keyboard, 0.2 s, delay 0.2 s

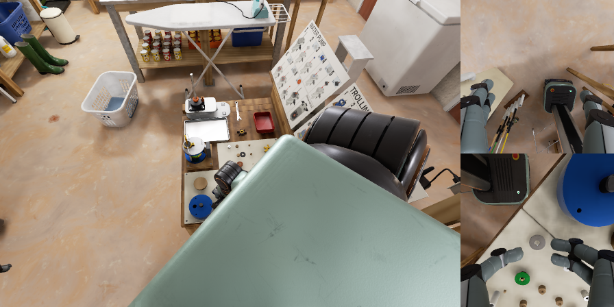R -4 824 302, 0 100 0, -79 0 61, 37, tips 0 -28 130, 12 26 131, -12 26 131. L -598 589 -6, 0 100 0, 64 0 77, 126, tips 0 75 145, 12 -74 147, -12 -74 147. Base. Head -50 57. Camera 1674, 0 84 55, 100 0 0

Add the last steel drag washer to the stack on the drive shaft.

R> f7 w1
